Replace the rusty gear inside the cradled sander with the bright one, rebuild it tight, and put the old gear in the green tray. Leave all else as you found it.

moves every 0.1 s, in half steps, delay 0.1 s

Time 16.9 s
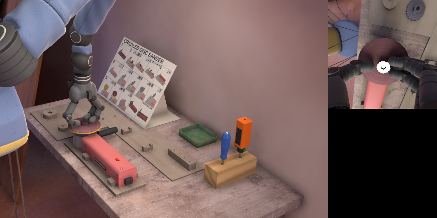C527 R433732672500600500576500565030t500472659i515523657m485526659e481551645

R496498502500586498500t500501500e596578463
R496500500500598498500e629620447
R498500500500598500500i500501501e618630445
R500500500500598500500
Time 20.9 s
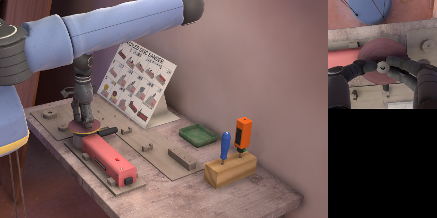C527 R434732672500600500441500581019t500478658i515518659m485521660e518599627

R498498504498402500500t500509495i500494497m500491496
R500498504500402500500t500509496i500495498m500492497
R498498504500400500500t500508496i500496498m500493497e492482505
R498498504500400500500
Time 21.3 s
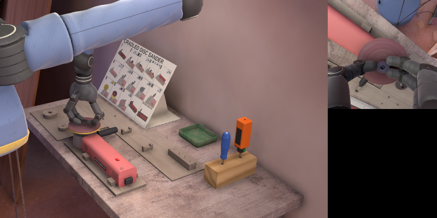C527 R434732672499600500402499522019t500477658i515518659m485521660e518595627

R496498506500400498500t500507497e491480509
R496498506500402498500i500496498
R494498506500402500500e490480507
R494498504500402500500
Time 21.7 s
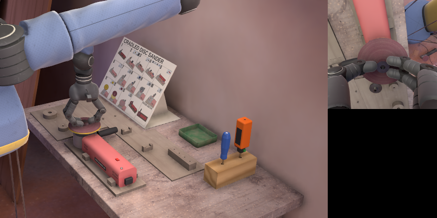C527 R434732672500600500413500452019t500477658i515518659m485521660e516591629

R494498504500402500500
R492498505500400500500e489480509
R492498505500402500500e489476509
R492498505500402500500e485480511
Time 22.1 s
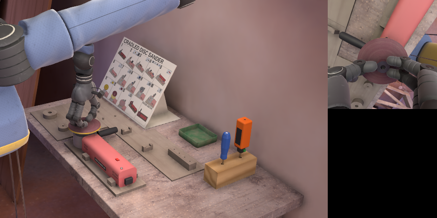C527 R434732673500600500466500406020t500477658i515518659m485521660e513586630

R492498503500400500500e487482509
R490498503500400500500
R490498501500402500500
R492498501500402500500e490484507
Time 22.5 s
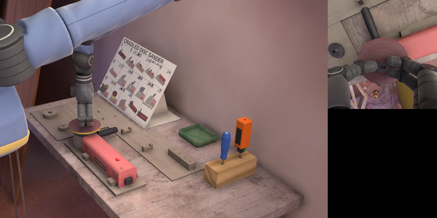C527 R434732673500600499528499404020t500478658i515519659m485521660e511583632

R492498499500402500500e488478507
R492498499502400500500e490480505
R492498499500400502500e492484503
R494498498500402502500e490484503
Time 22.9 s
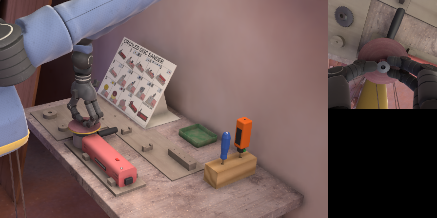C527 R434732673500600500585500447019t500478658i515519660m485521660e508579634

R494498496500402500500
R494498496500400500500
R496498496500400500500e490484503
R496498496500402502500
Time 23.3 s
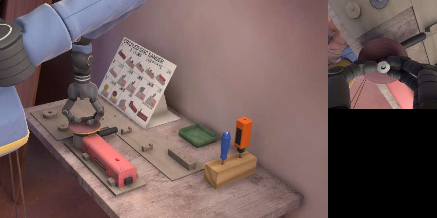C527 R433732673500600500597500525019t500478658i515519659m485521660e504573636

R498498496500404502500e490480501
R498498498498428500500t500503498i500498499m500496498
R498498498498466500500t500499500i500501500m500501500
Rt500498500i500502500m500502500
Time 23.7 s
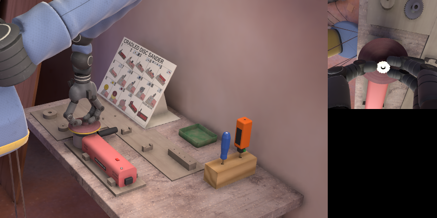C527 R433732673500600500573500569020t500477658i515519660m485522660e502570637

R498498498500502500500t500497500i500503500m500503500
R498498500500528500500t500496500i500504500m500504500
R496498500500564500500t500497500
R496498500500590500500i500503500m500501500
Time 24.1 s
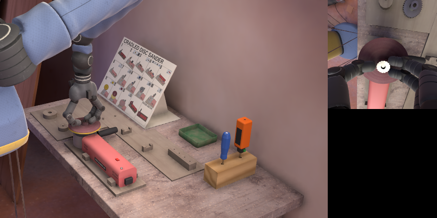C527 R434732673500600500586500551028t500473658i515523660m485526660e503572636

R496500502500598498500i500503500e518522493
R498500502500598498500
R496498502500596498500e514520493
R496498502500598498500
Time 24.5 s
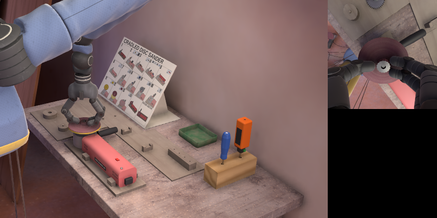C527 R433732673500600500598500482030t500473658i515525660m485526660e506576634

R496498502502598498500e517522491
R498498500502596500500
R498498502500596500500e515522489
R498500500500598500500
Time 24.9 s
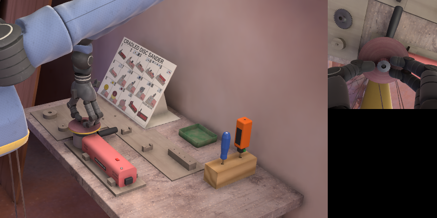C527 R433732673499600500563500422030t500473658i515526660m485526660e510581633

R498498500500598498500
R498498500500598498500e515520491
R498498500500596498500
R498498500500596500500e511520491
